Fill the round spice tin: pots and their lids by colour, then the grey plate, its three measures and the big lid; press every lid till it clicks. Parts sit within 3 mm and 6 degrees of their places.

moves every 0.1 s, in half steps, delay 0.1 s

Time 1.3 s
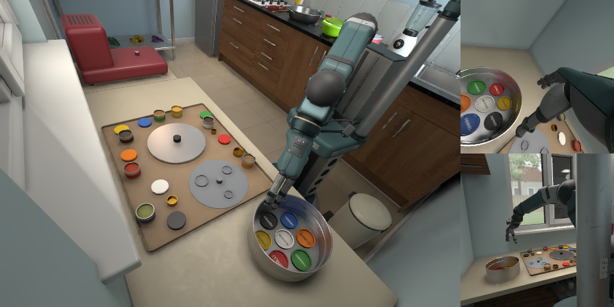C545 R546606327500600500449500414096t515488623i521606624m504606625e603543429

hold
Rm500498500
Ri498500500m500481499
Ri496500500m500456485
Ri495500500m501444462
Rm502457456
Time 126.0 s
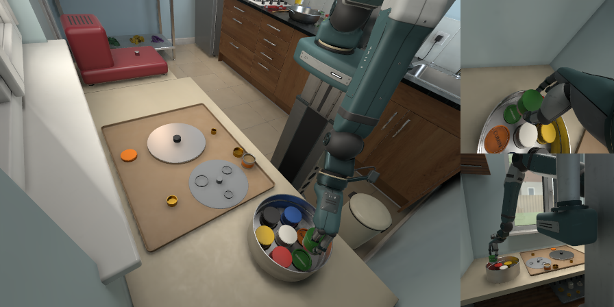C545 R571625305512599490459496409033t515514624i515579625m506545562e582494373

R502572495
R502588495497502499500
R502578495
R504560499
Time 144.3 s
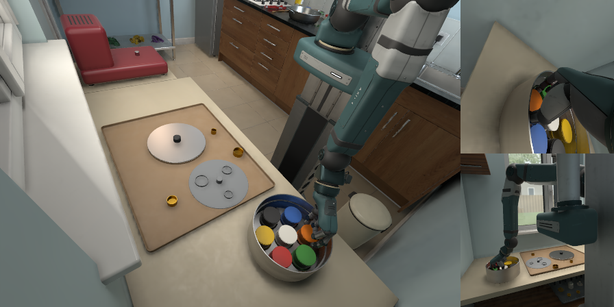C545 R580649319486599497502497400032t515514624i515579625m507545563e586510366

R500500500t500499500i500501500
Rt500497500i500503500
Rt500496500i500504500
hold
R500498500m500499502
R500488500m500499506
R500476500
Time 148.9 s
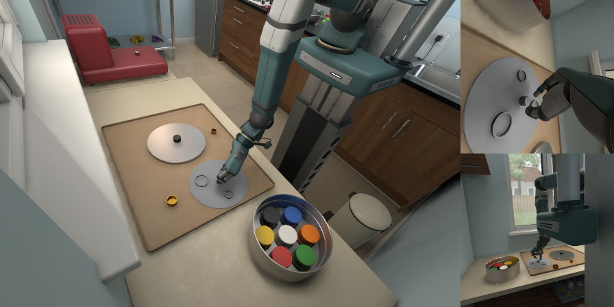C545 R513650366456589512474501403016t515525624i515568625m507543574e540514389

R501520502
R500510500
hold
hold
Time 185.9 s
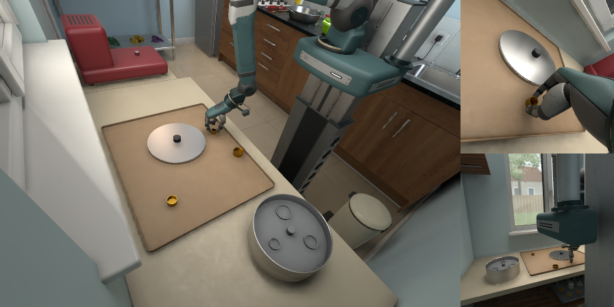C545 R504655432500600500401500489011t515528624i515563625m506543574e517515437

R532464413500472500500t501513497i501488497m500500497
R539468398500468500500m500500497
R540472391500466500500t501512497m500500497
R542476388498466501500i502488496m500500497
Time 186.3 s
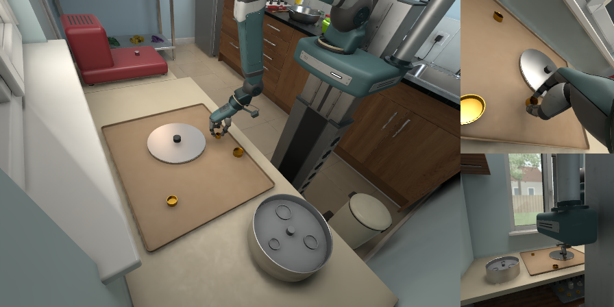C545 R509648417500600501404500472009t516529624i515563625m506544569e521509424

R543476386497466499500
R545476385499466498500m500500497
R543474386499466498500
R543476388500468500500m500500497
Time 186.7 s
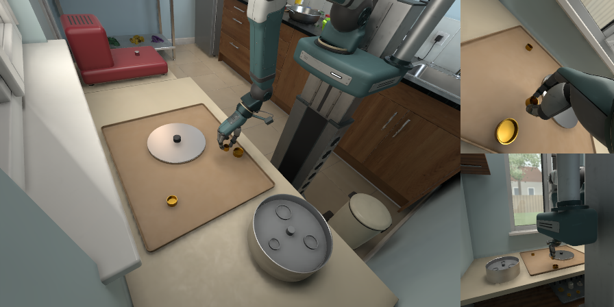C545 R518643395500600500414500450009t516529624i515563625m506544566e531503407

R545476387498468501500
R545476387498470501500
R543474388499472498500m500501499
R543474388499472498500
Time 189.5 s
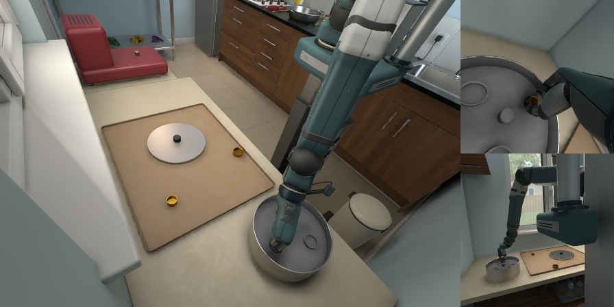C545 R550641308501600499463499407010t515529624i515563625m507545563e570509371

Rt500499500i500499500
Rt500498500i500502500
R500496500t500497500i500503500
R500484500
R496470501
R477462513500504500500i500501500m500499504
R449460523500510500500i500501500m500498507
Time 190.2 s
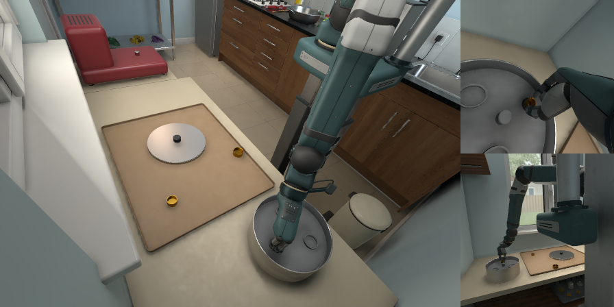C545 R550638308501600499463499407014t515526624i515566625m506545563e570506371

R422474536502516499500i500501500m500498508
R404490545502520499500i500501500m500500503
R396504547500522500500m500500502
R394510548500522500500m500500502
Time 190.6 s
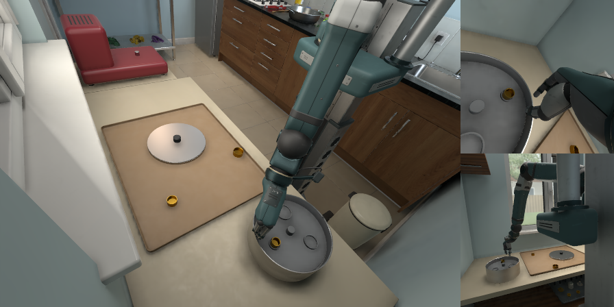C545 R539633313501600499455500411014t515526624i515567626m507542570e563501376

R392514549501520502500m500500502
R393514551501520502500m500500502
R393514551500520500500m500500502
R393512551500522500500
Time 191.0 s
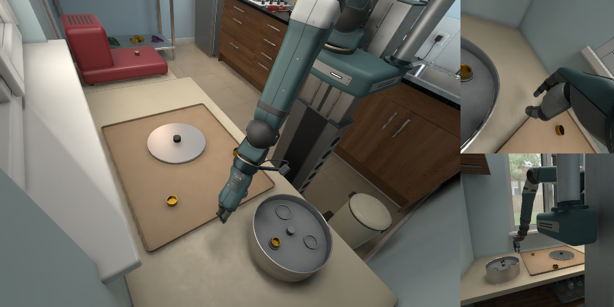C545 R515635324500600500441500420014t515526624i515568626m507542572e552504382

R393514551500520500500m500501502
R395514550501520502500
R395516550501518502500
R399518549500518500500
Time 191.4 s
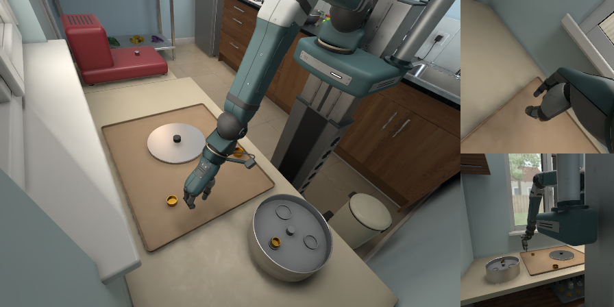C545 R496638333500600500431500428015t515526624i515568626m507543574e542509388

R413524541500516500500
R435526533500510500500
R464518518501506502500
hold
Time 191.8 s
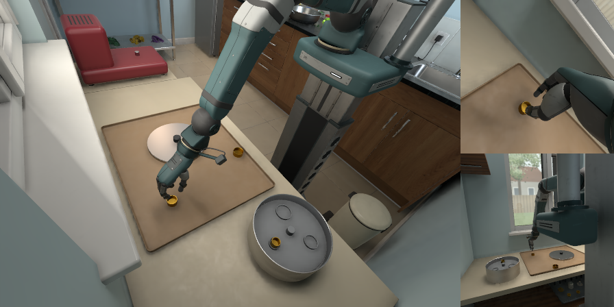C545 R476643342501600500422501437015t515526624i515568626m507543574e534517394

hold
hold
Rt500494500i500505500
R500504500
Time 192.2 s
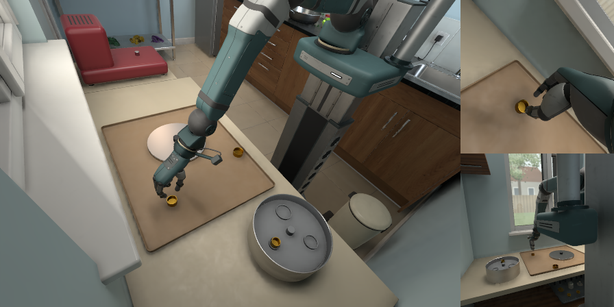C545 R475644343500600500422500438015t515526624i515568626m507543574e534518394

R500522500i500505500
R500540500500500500500t500498500
R500546500
R500542500
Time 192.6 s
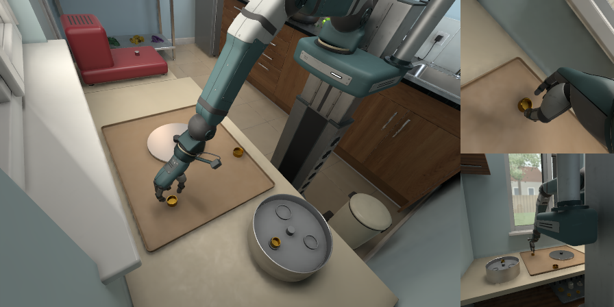C545 R475649343500600500422500438023t515520624i515573626m507543574e533522394

R502532499
R500520500
R500508500
R501504502
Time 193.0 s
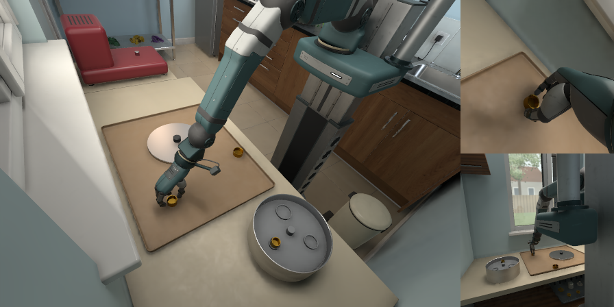C545 R475655343500600500422500438024t515520624i515574626m507543574e533528394

hold
hold
R500498500t500505500i500495500
hold
R500498500t500505500i500494500
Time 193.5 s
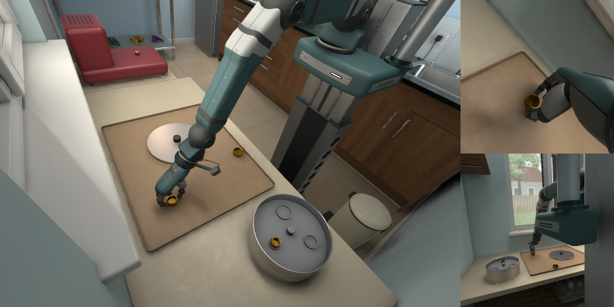C545 R475655343500600500422500438022t515521624i515573626m507543574e533529394

Rt500504500i500494500
Rt500504500i500494500
Rt500504499i500495499
Rt500509498i501491497m500500497
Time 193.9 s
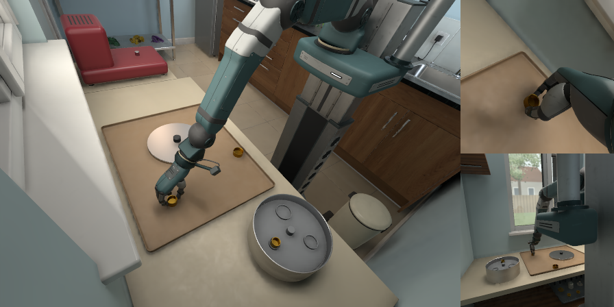C545 R475655343500600500422500438016t515524625i515568626m507543574e533529394

R502494499t501513497i502487496
R513468495500498500500t501513497m500500497
R531442491500494500500t501515497i502487497m500500497
R558432483500490500500m500500497
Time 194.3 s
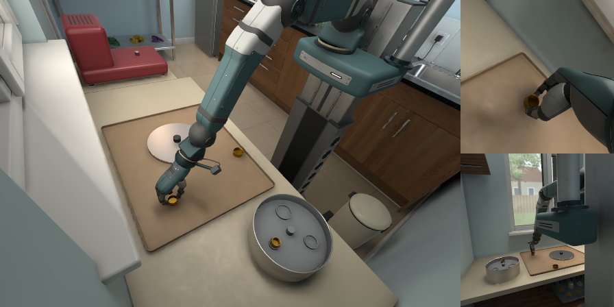C545 R475654343500600500422500438015t515525624i515566625m507543572e533526393

R581440476500486500500m500500497
R595456469500484500500
R603466466499482498500t501513497m500500497
R607474466501482497500
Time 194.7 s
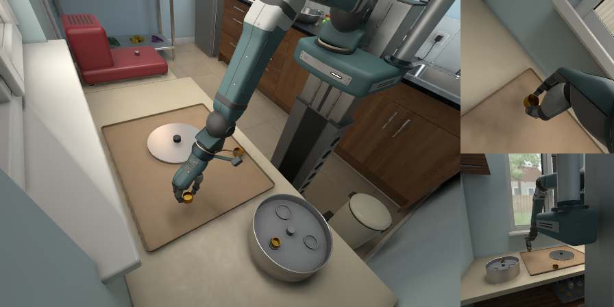C545 R490641338499600500428499431014t515526625i516567626m507543568e540511390

R607474466501482497500
R607476466500480500500m500500497
R606476465500480500500
R609476466500480500500
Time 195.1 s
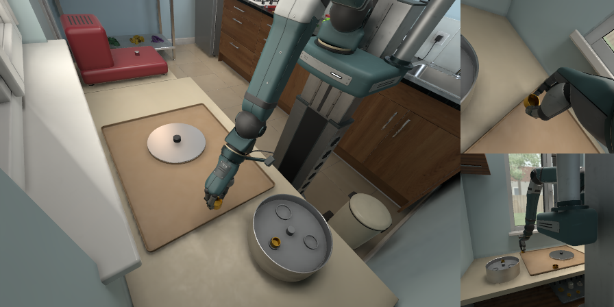C545 R509636332500600500436500423014t515526625i516567626m507543566e550502385

R609476466499478498500m500501499
R609476466502478499500
R608476464501478497500
R608476464499478498500
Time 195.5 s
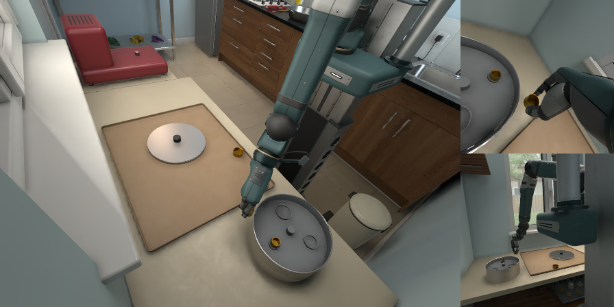C545 R533630325500600500450500413014t515526625i516567626m507544563e561496380

R609476466500478500500
R609476466500478500500
R609480466500478500500
R610490468500478500500
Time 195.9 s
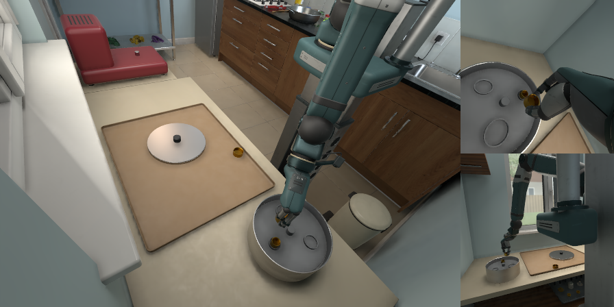C545 R554625318500600500465500406015t515526625i516567626m507544563e573491377

R604508470500478500500
R579532477500484500500
R548548486500490500500
R521536492
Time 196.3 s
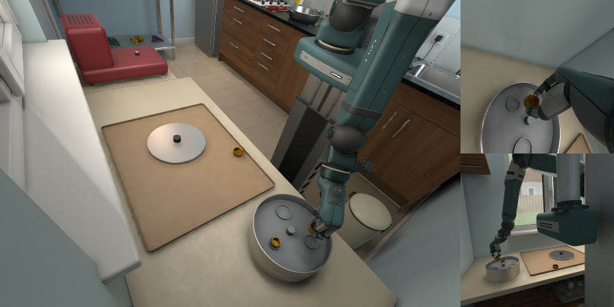C545 R574627312500600500479500402015t515526625i516567626m507544563e583493374

hold
R502500499
hold
R500504500
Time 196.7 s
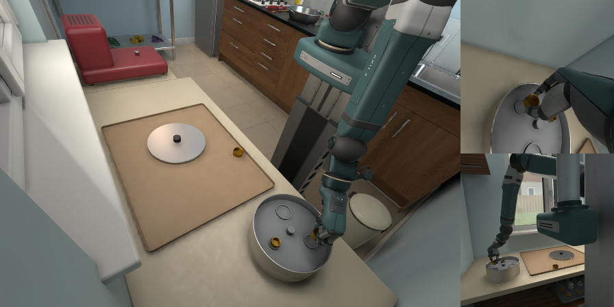C545 R576631311500600500481500402015t515526625i516567626m507544563e585497371

R500522500499502498500
R500540500497502499500
R500544500
R498536501
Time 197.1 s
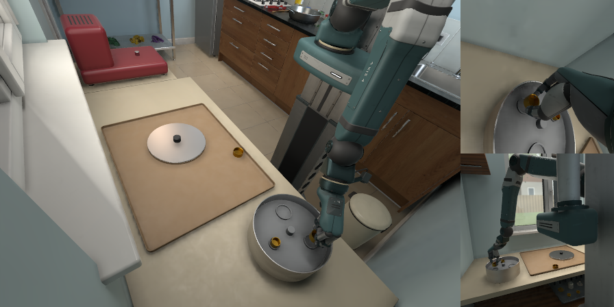C545 R577634311501600500480500402015t515526625i516567626m507544563e584500370

R498524501
R500516500
R500508500
hold
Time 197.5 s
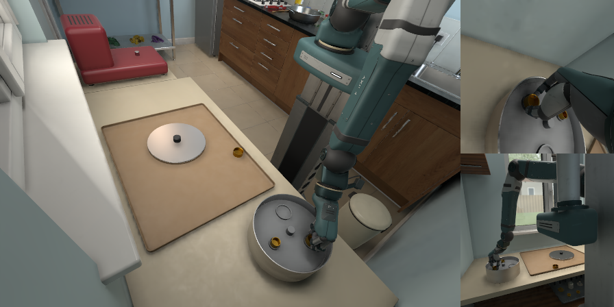C545 R576641311500600499480499402015t515526625i516567626m507544563e584505368

hold
R498502501
R497500499
hold
R499502498
R502502499
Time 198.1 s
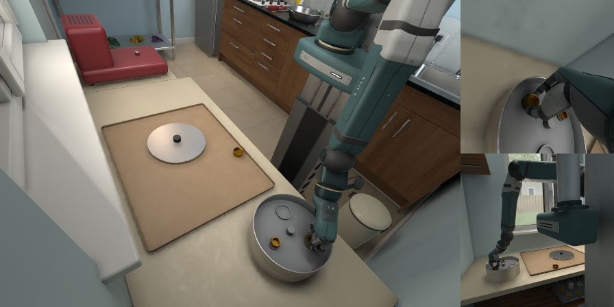C545 R576641311500600499480499402015t515526625i516567626m507544563e584506368

R504502500
R503502503
Rt502513496
R501502504
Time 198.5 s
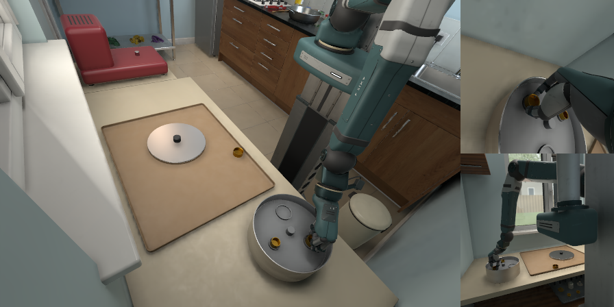C545 R577641311500600499480499402014t515526624i516567626m507544563e584506368

R500502504
R498500505
R497500503500502500500
R496500500
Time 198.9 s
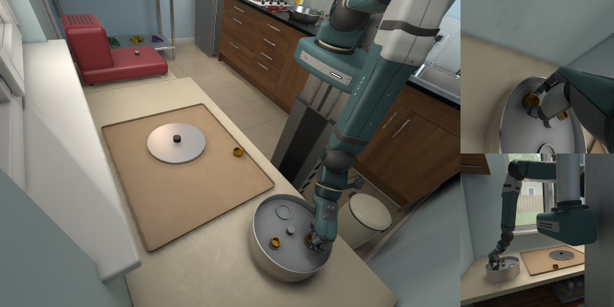C545 R577641311500600499480499402015t515526624i516567626m507544563e584505368

R497500497
R499500498
R502500499
R502502499
R502504499
hold
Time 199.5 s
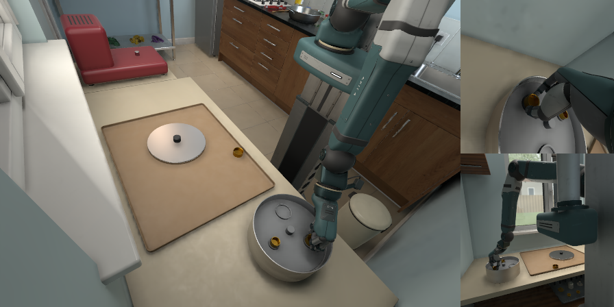C545 R576642311501600499479499402015t516526624i516567626m507544563e584506368

hold
Rt501507499i501493498
R500500500t501500500i501500500
Rt500498500i500502500
R500498500t500496500i500504500
R500486500
R499470503
R492452518499506498500t500499500i500502500m500499505
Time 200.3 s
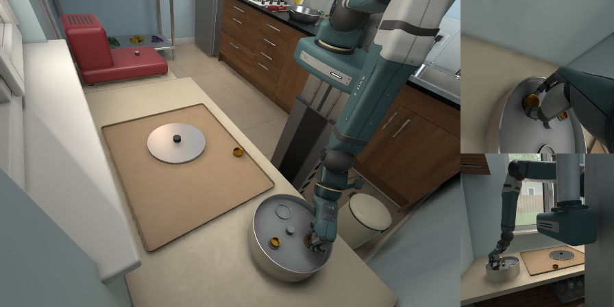C545 R576641311501600499479499402020t515522624i516571626m507544563e584505368

R483442534500514494500m500498507
R470452558498522490500m500498507
R460474577498530488500m499500506
R454494588495534487500m499501504
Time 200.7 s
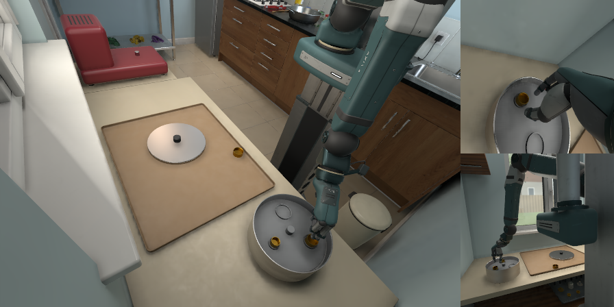C545 R573631317504600498471499404021t515521624i516572626m507542569e582494373

R453504586495536487500m500501503
R455510585493534488500
R455512585493536488500
R455514585494536489500m500500501
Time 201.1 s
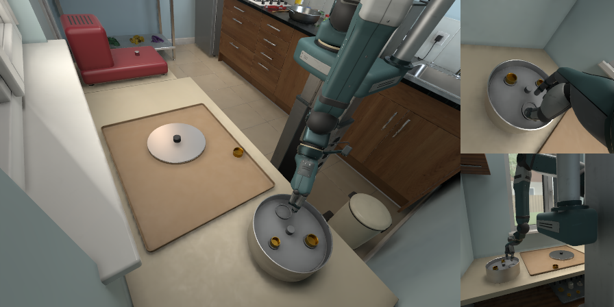C545 R565630335512599491448499415021t515521624i516573626m506543573e574492377

R456514583492534490500
R458514582492534490500
R459512579492536490500
R459512579491536493500
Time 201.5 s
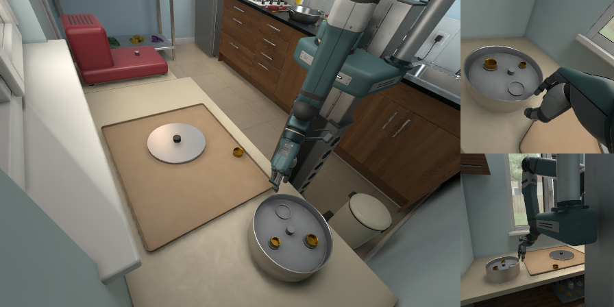C545 R557633351517597482428499430021t515521624i516573626m506543574e564495379

R459512579491536493500
R460512577489536493500
R462512574490536495500
R462512576490534495500
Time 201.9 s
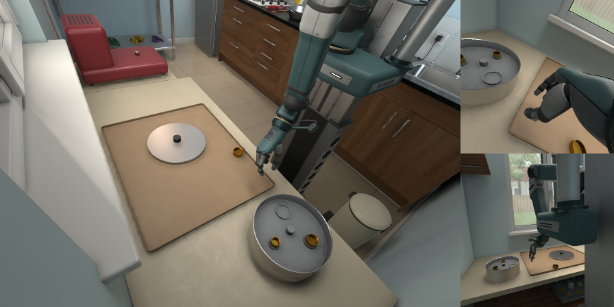C545 R549635366516594471413500451021t515521624i516573626m506543574e552501384

R464512575490536495500
R463512573490536497500
R465512573490536497500
R465512573489536498500
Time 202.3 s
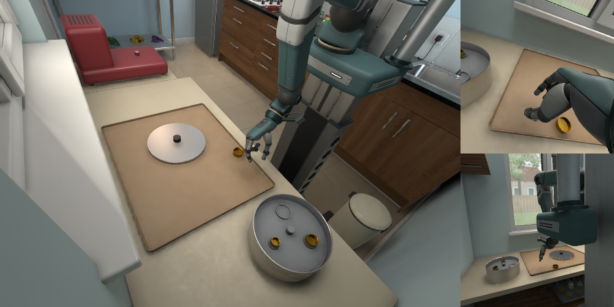C545 R542637381510591460403500475021t515521624i516573626m506543574e540508391

R467512572489536500500
R467514572489536500500
R468518569489536500500
R473522559492530501500
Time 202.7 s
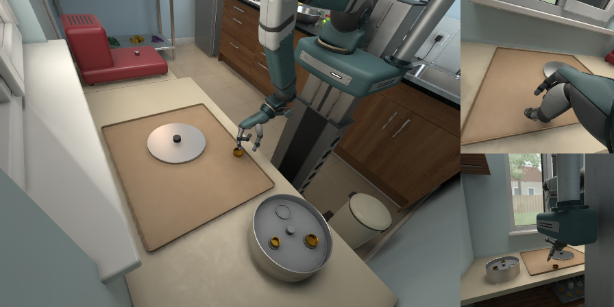C545 R536639393502588452400500497021t515521624i516573626m506543574e529517401

R479524546494522502500
R486516526496514501500
hold
R499500503
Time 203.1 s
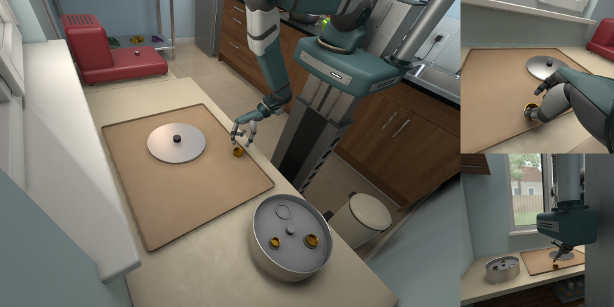C545 R530644404491585448401500517021t515521624i516573626m506543574e523525410

hold
Rt500494500i500505499
R500502500
R500506500
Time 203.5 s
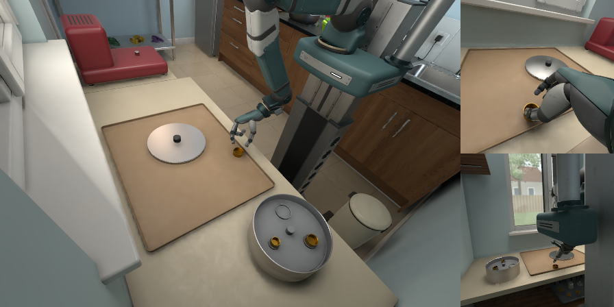C545 R530644404491585448402500517025t515519624i516575625m506543574e523525410

R500522500
R501538502
R501546502
R500542500
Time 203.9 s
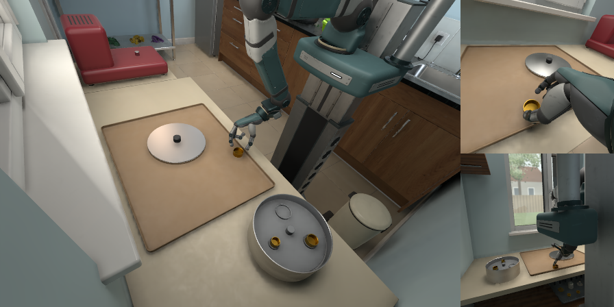C545 R530648405491585448402500517030t515516624i516578625m506543574e522530410

R500532500
R501520502
R501510502
hold
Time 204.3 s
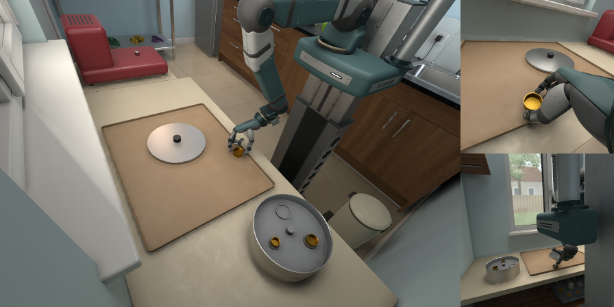C545 R530655405491585448402500517030t515516624i516578625m506543574e522537410

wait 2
R498498501t500505500i500496500
hold
R500498500t500505500
Rt500504500i500497500
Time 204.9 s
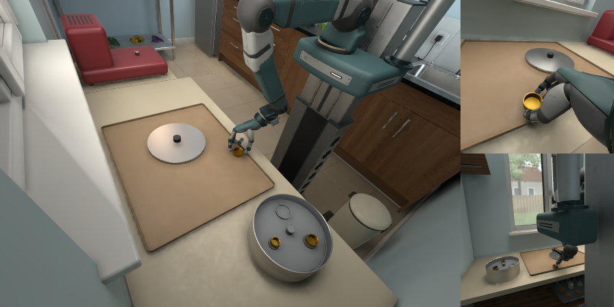C545 R530655405491585448402500517025t515519624i516575625m506543574e522537410

Rt500499500i500501500
Rt500504500i500496500m500500499
Rt501509499i501491499m500500497
R500496496500498500500t501513498i501488498
R510480475500490500500m500500497
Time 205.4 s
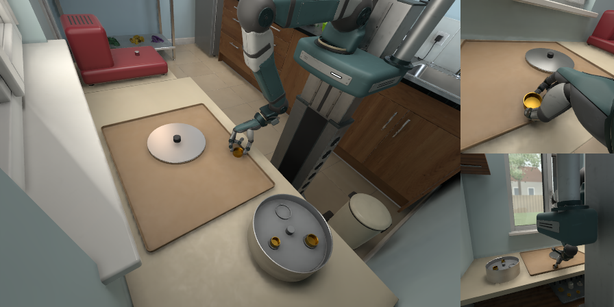C545 R530655405491585448402500517022t515521624i516573625m506543572e522537410

R520464450500480500500t501513497i501487498m500500497
R530456427500472500500m500500497
R537456411500468500500m500500497
R541458404500466500500m500500497
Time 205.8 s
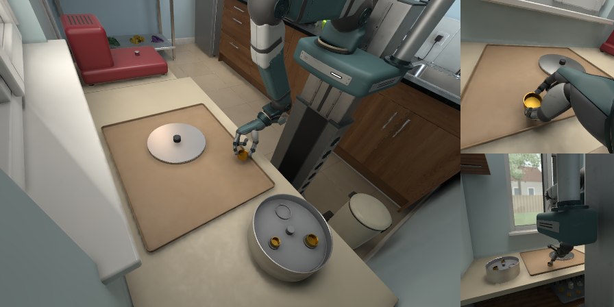C545 R535648394499585447400500503021t516522624i515573625m506543569e527530402

R542460401500466500500
R541462399498468501500m500500497
R541462399497470499500
R542462401499472498500
